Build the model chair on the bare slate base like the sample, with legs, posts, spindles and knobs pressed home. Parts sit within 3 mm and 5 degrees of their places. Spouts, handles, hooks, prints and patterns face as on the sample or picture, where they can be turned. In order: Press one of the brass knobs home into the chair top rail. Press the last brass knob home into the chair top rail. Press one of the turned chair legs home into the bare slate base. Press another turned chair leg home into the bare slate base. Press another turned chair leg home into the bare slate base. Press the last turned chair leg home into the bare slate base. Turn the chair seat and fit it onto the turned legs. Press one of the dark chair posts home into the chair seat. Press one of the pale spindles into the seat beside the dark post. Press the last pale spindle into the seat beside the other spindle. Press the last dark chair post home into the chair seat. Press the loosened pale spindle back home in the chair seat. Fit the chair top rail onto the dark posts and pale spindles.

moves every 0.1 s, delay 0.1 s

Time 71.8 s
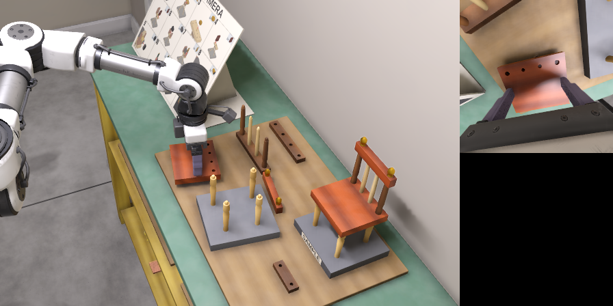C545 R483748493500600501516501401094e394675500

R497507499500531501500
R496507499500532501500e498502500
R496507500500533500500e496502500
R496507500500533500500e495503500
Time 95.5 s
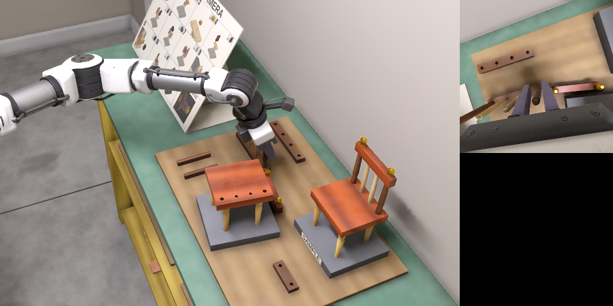C545 R529742494534593513534501406023e422699508

hold
hold
hold
hold
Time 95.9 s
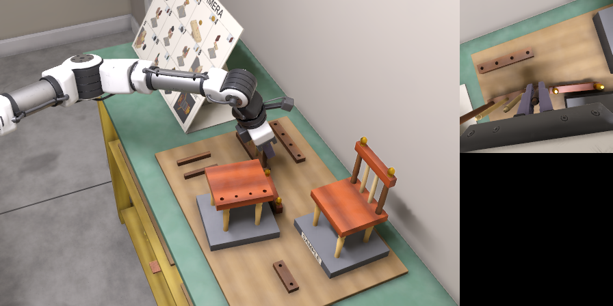C545 R529742494535593513534501406011e422699508

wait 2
R500492500
R500482500
R500469498500502500500
R500461494500504500500e505478500
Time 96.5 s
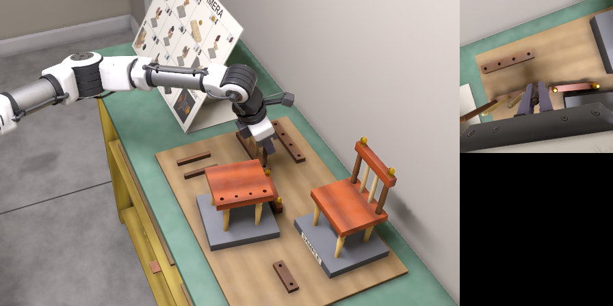C545 R529738494535593513534501406010e422697508

R499454486500505501500e505473499
R499450479500506500500
R498454468500507500500
R497461460500508500500
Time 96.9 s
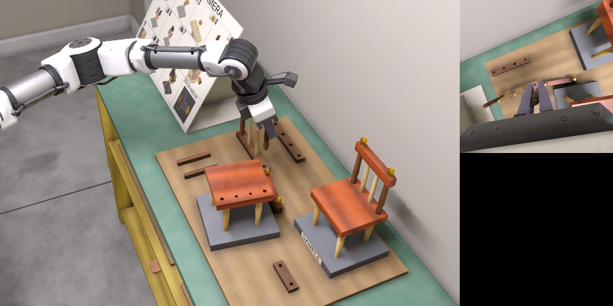C545 R528719488535593510527501404010e424688508

R497470452500508500500
R496478448500508500500e515486487
R496484445500508500500e515489486
R496488446500507500500e515490485
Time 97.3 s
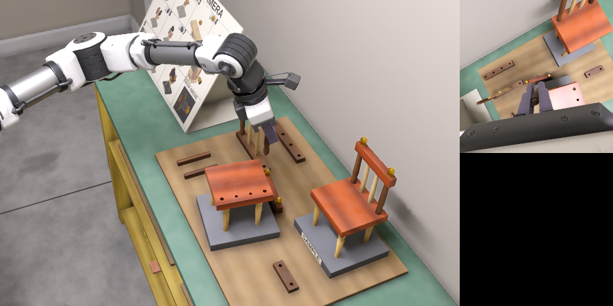C545 R527707468536593507516501401010e429682504

R497494451499506500500
R497501460499504501500
R498508474499503500500
R499512486500502500500
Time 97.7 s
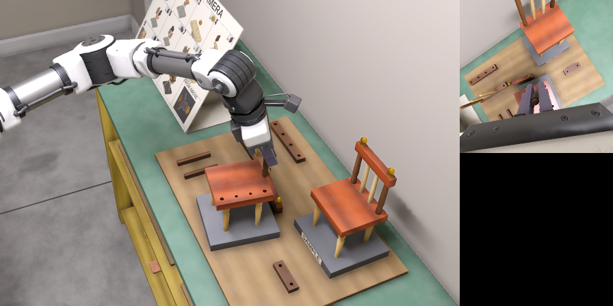C545 R526706449536593503508500400010e435680498

R500509495
hold
hold
R501503500
R501506500
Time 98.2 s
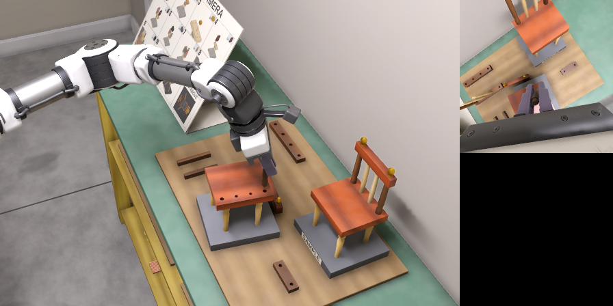C545 R526709447537593503507500400010e436682497

R501508500
R501507500
R501505500
R500505500
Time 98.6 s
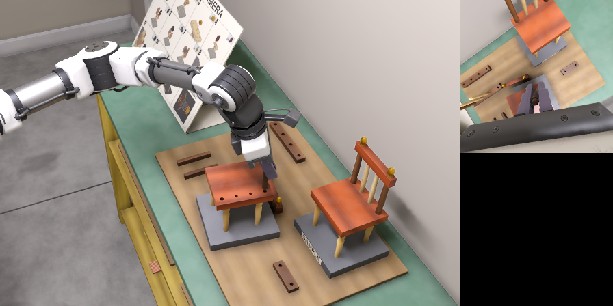C545 R526711447536593503507500400010e436683497

R500505500
R500507500
R500510500
R500512500500500501500
